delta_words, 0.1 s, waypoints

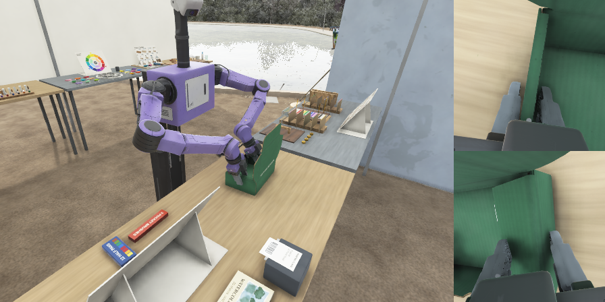R 89 670 957, 33 92 21, -42 34 -84, 48. L 208 709 1153, 54 83 -17, -50 15 -85, 23. Base. Camera 1514, 1 48 88, 100 -3 0

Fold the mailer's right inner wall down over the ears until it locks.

R right 5 down 6 tipnear 9 cw 2 tipright 2 close 1 L right 2 down 9 tipnear 1 ccw 1 tipright 1 B500500500
